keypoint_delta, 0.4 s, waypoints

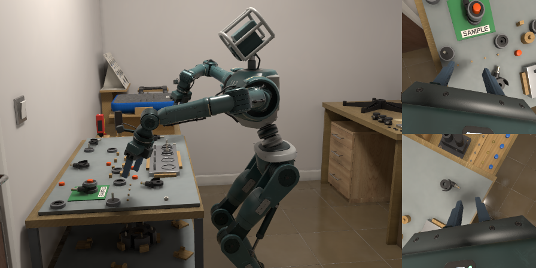R -137 411 2188, -30 91 29, 70 0 72, 30. L -253 469 1379, -38 91 14, 36 0 93, 66. Base. Camera 585, 0 24 97, 100 2 0

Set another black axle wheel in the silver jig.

R500500500 L468524488430490447524490439 B499500500
